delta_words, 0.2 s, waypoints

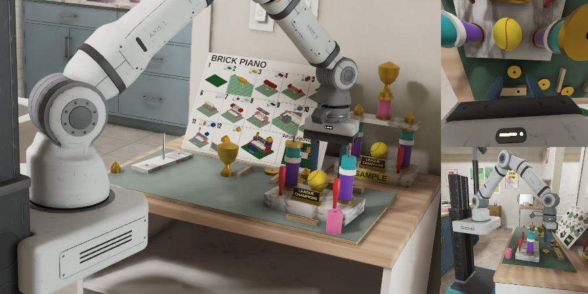R 263 502 1553, 0 100 1, -92 0 40, 51. Base. Camera 568, 1 28 96, 100 -5 0

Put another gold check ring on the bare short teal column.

R down 17 ccw 1 B501500500
